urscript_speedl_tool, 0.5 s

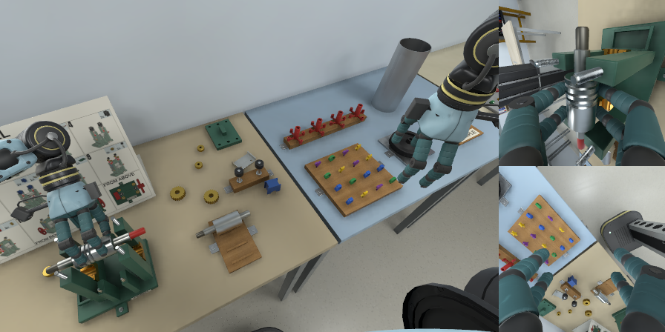R 306 355 302, 0 100 0, -24 0 -97, 83, tips 19 -50 131, 19 50 131, -19 50 131, -19 -50 131. L -303 481 174, 33 70 -63, -31 71 63, 34, tips 18 25 130, 19 -25 131, -19 -25 131, -19 25 130. Base. Camera 1485, 0 78 62, 100 0 0

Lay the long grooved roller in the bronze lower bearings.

speedl(in_tool([0.000, 0.000, 0.000, 0.00, 0.00, 0.00]), a=5) # right
rq_move(64) # right
set_thumb([0.000, 0.000, 0.000]) # right
set_index([0.000, 0.000, 0.000]) # right
set_middle([0.000, 0.000, 0.000]) # right
set_ring([0.000, 0.000, 0.000]) # right
speedl(in_tool([0.001, 0.044, 0.046, 0.00, 0.00, 0.00]), a=5) # left
rq_move(212) # left
set_thumb([0.000, 0.000, 0.000]) # left
set_index([0.000, 0.000, 0.000]) # left
set_middle([0.000, 0.000, 0.000]) # left
set_ring([0.000, 0.000, 0.000]) # left
set_base([0.000, 0.000, 0.000])
